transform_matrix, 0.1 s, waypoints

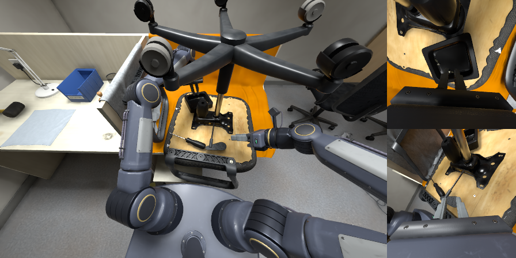R 351 -123 193, 32 70 -64, 59 -68 -44, 23. L 654 89 153, 0 -22 -98, -11 97 -22, 14. Base. Head 9 54. Camera 44 10 649, 57 9 -81, 15 -99 0
right matrix: 0.739 0.592 0.322 0.351 0.239 -0.677 0.696 -0.123 0.630 -0.437 -0.641 0.193; gripper: 0.023
left matrix: -0.994 -0.109 0.001 0.654 -0.107 0.970 -0.219 0.089 0.023 -0.217 -0.976 0.153; gripper: 0.014
base: 0.000 0.000 0.000
head: 0.151 0.951

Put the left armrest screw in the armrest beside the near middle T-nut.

right matrix: 0.734 0.596 0.324 0.351 0.245 -0.678 0.693 -0.123 0.633 -0.430 -0.644 0.193
left matrix: -0.999 -0.037 -0.008 0.662 -0.034 0.979 -0.199 0.086 0.016 -0.199 -0.980 0.148
head: 0.149 0.951
